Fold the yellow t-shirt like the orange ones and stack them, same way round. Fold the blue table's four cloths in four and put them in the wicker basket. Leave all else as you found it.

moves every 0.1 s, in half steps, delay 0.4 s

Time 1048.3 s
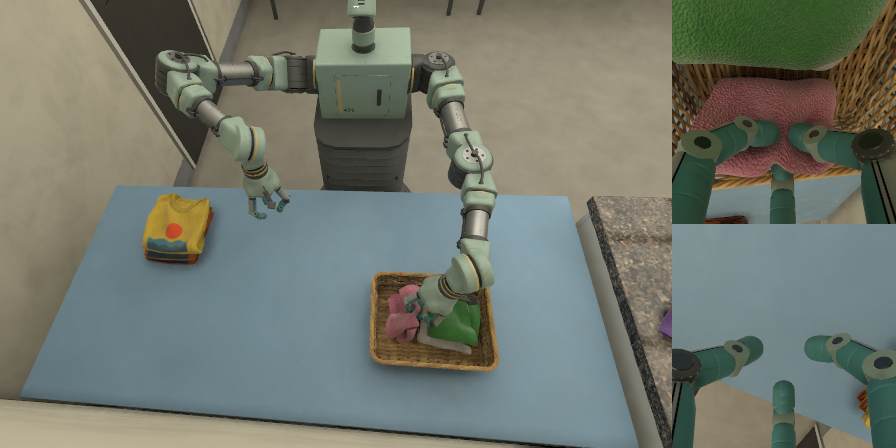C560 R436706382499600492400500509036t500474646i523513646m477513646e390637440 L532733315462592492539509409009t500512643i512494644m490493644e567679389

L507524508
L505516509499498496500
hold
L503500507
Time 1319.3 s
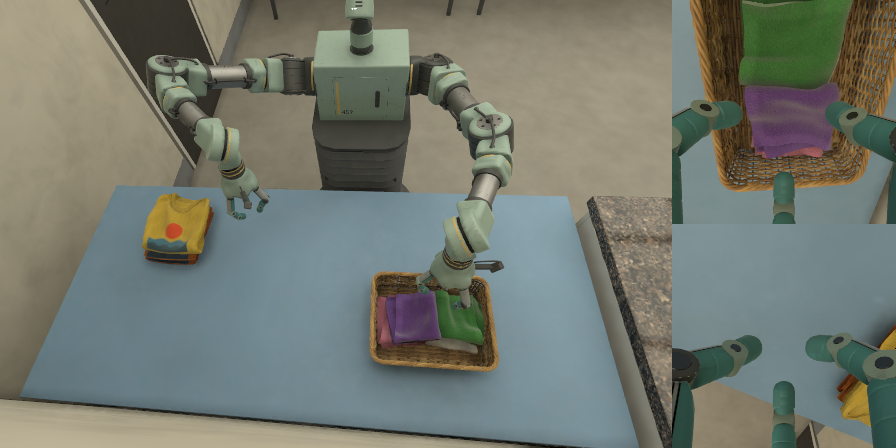C560 R422706383499600491400500509038t500473646i523514647m477513647e380643445 L547708321500599488546490412070t500543647i537479646m463478646e576656393

hold
hold
hold
hold
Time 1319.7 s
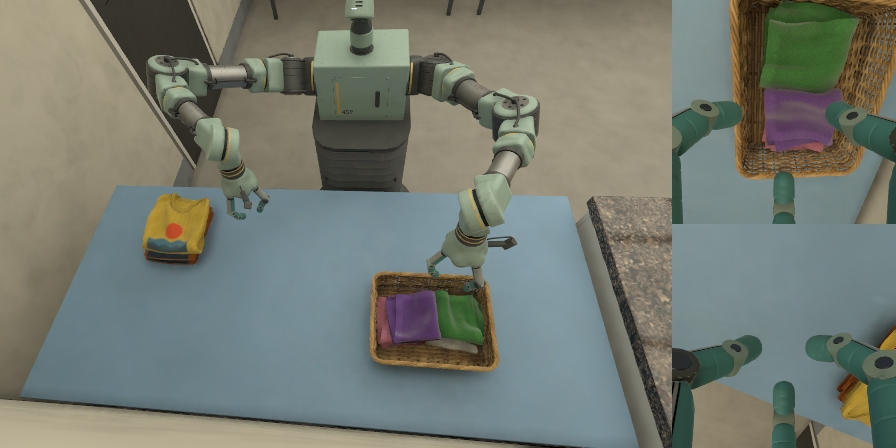C560 R422706383499600491400500509038t500473646i523514647m477513647e380643445 L553700328499599486550488414070t500543647i537479646m463478646e588650398

hold
hold
L501496502
L500496500
hold
